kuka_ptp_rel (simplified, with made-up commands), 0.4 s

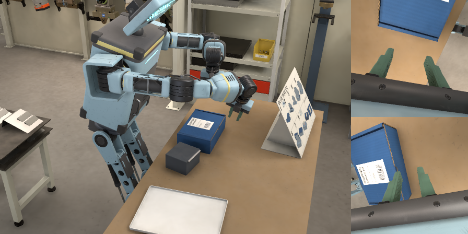R joints 109 9 -105 57 -57 79 -42, 543 -20 157, -24 28 -93, 96 -6 -27, 30. L joints 93 38 -76 119 85 -100 -13, 392 141 173, 1 -1 -100, -100 5 -1, 60. Torso joints 487. Base. Camera 796 -1691 1148, -27 82 -51, 95 31 0

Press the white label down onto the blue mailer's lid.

END
